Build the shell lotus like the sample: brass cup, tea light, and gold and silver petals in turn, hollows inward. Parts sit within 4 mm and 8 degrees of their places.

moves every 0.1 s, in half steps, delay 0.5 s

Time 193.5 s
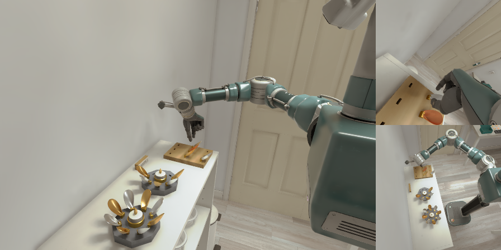C521 R509605483515599494535500594012t515528624i515566625m507544574r490540565l479539559e575544471

R501498498
hold
hold
hold
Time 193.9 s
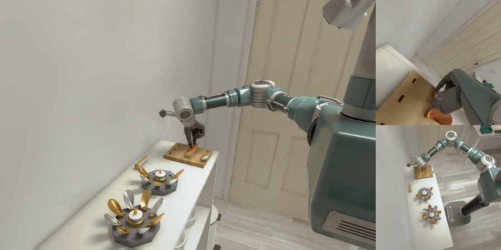C521 R510612483515599494535500594012t515528624i515566625m507544574r490540565l479539559e576548471

Rt500505500i500496500
R501500496
Rt500505500i500495500
Rt499505500i500495500
Rt500505500i501495500
Rt500505498i501495498
Rt501510496i502490496m500500497r500501498l501501498
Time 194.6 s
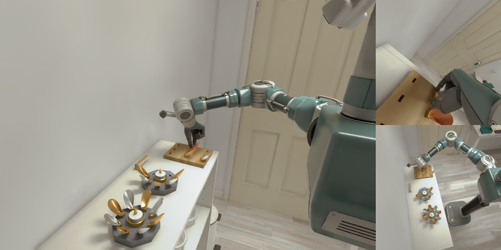C521 R511613483515599494535500594011t515528624i515565625m507544574r490540565l479539559e576548471

R501496498t502515494i502486494r500500497
R501482498m500500497l501500497
R501462498t502515495m500500497r500500497l500500497
R501438498i502487495m500500497r500500497e506470500
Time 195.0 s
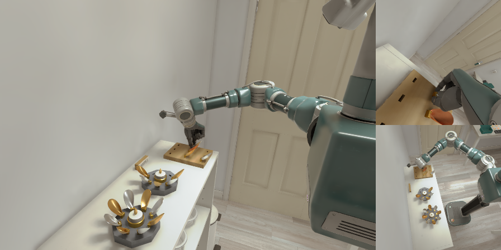C521 R511613482515599494535500594004t515533625i515561626m507544574r490540565l479539559e576548471

R500420492500496500500t502515495m500500497r500500497l500500498e504456499
R490418470499486498500m500500497r500500497l500501498e494440493
R480426441499472496500i502486495m500500497l500501498e486428487
R467444411499456496500m500500497r500501498l500501498e474438482
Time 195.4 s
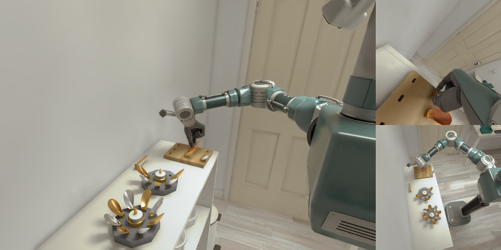C521 R511611482515599494535500594002t515535624i516558624m507544571r490540563l479539557e576548471

R460464391498444494500m500500497r500501498l500501498e468460482
R458480383498438492500e459476480
R457490381498438492500e455484479
R457502381498438492500m500501499r499501499l500501499e450490476
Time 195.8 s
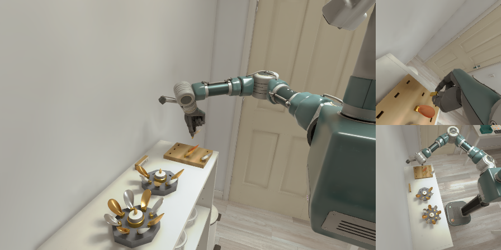C521 R509595479516599495528500596001t515535624i516558624m507544567r490540559l479540554e577539471

R459512381498438494500e445494472
R459520381500438494500e442498468
R463530388502442493500r500502499e441504466
R474554420501460496500e452522476
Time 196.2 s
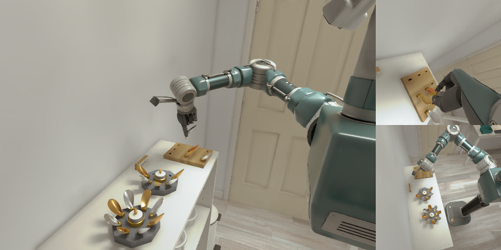C521 R502588459520598501492500600002t515535624i516558625m507544564r490541557l478541552e570528467

R486574456500478500500e468534488
R498570484
R503548495
R501524498
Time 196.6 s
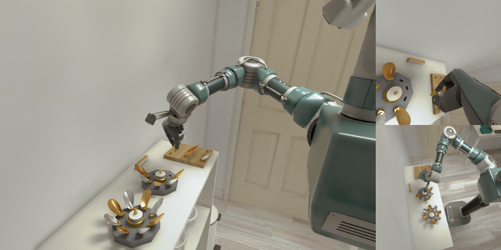C521 R493591434523597512448502585002t515535624i516558625m507545563r490542556l478542551e557526460

R501506498500500500500
hold
R501498498
hold
